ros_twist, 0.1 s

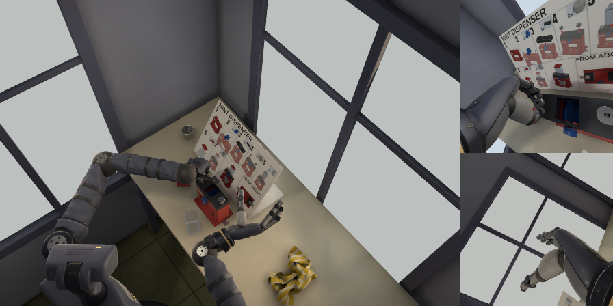R 544 -204 553, 89 39 23, 40 -92 0, 96, tips 15 -12 123, 21 106 124, 4 106 125, -13 107 122, -28 104 102. L 623 133 174, 0 0 -100, -90 -44 0, 18, tips 15 -30 124, 24 -63 125, 6 -62 125, -10 -43 55, -22 -42 50. Base. Camera 68 -523 1686, 40 36 -84, 67 -74 0

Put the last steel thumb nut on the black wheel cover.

right_twist: {linear: {x: 0.000, y: 0.000, z: 0.000}, angular: {x: 0.00, y: 0.00, z: 0.00}}
right_gripper: {position: 0.096}
right_thumb: {thumb_x: 0.000, thumb_y: 0.000, thumb_z: 0.000}
right_index: {index_x: 0.000, index_y: 0.000, index_z: 0.000}
right_middle: {middle_x: 0.000, middle_y: 0.000, middle_z: 0.000}
right_ring: {ring_x: 0.000, ring_y: 0.000, ring_z: 0.000}
right_little: {little_x: 0.000, little_y: 0.000, little_z: 0.000}
left_twist: {linear: {x: 0.000, y: 0.000, z: 0.000}, angular: {x: 0.03, y: 0.00, z: -2.01}}
left_gripper: {position: 0.003}
left_thumb: {thumb_x: 0.000, thumb_y: 0.000, thumb_z: 0.000}
left_index: {index_x: 0.000, index_y: 0.000, index_z: 0.000}
left_middle: {middle_x: 0.000, middle_y: 0.000, middle_z: 0.000}
left_ring: {ring_x: 0.000, ring_y: 0.000, ring_z: 0.000}
left_little: {little_x: 0.000, little_y: 0.000, little_z: 0.000}
cmd_vel: {linear: {x: 0.000, y: 0.000}, angular: {z: 0.00}}
